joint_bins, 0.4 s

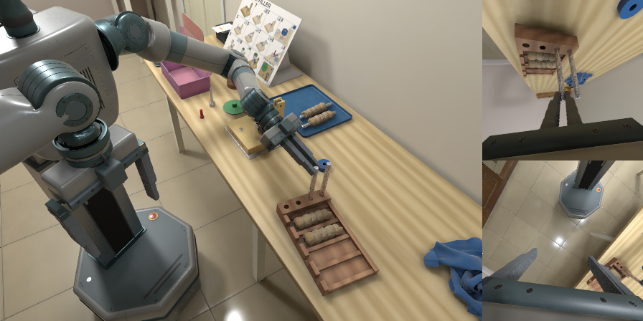R joints 111 39 -86 116 -68 98 -101, 496 -164 397, 0 0 -100, 0 100 0, 128. L joints 21 56 -32 125 17 -53 47, 665 317 186, 88 -16 -44, 18 98 0, 13. Torso joints 737. Base. Camera 857 -304 872, -41 56 -72, 83 56 -3

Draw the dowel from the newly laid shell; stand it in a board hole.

128 128 128 128 128 128 128 255 128 128 128 128 128 128 128 52 128 128 128 128
